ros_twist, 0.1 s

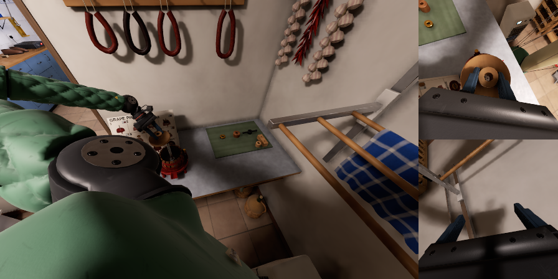R 332 -595 1638, 59 -32 -74, 67 71 23, 110. L 294 654 1081, 25 -56 -79, -91 -41 0, 39. Base. Head 46 46. Camera 105 60 1619, 49 50 -72, 72 -70 0

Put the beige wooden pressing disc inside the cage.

right_twist: {linear: {x: 0.000, y: 0.000, z: 0.000}, angular: {x: 0.00, y: 0.00, z: 0.00}}
right_gripper: {position: 0.110}
left_twist: {linear: {x: 0.051, y: -0.131, z: -0.013}, angular: {x: 0.00, y: 0.00, z: 0.00}}
left_gripper: {position: 0.029}
cmd_vel: {linear: {x: 0.000, y: 0.000}, angular: {z: 0.00}}
head: {pan: 0.00, tilt: 0.00}
